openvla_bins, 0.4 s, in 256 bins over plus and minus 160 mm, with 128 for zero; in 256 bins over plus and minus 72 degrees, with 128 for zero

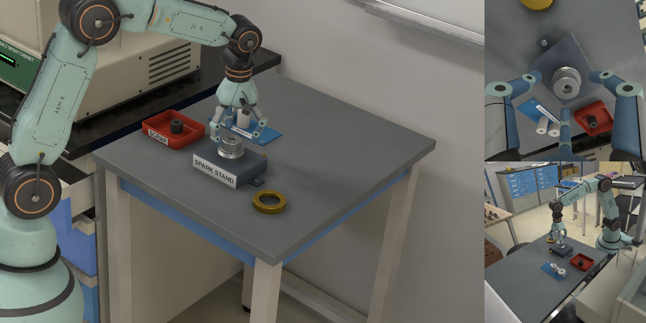R -19 -64 1896, -7 84 53, -96 -20 19, 83, tips 0 -50 147, 43 25 146, -43 25 147. Base. Camera 1058, 6 -84 -53

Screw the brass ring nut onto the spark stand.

160 152 84 128 128 128 151 128 128 128 128 128 128 128 128 128 128 128 128
